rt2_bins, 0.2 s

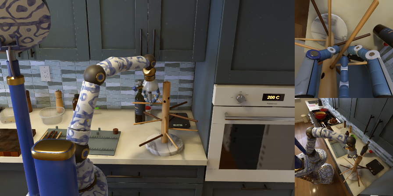R 472 -308 285, 21 -6 -98, 98 -1 21, 20, tips 0 -20 147, 15 9 146, -14 9 146. Base. Camera -969 -372 906, 92 5 -38, 6 -100 1

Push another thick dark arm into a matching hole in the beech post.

0 126 134 139 131 128 129 210 128 128 128 128 128 128 128 128 128 128 128 128
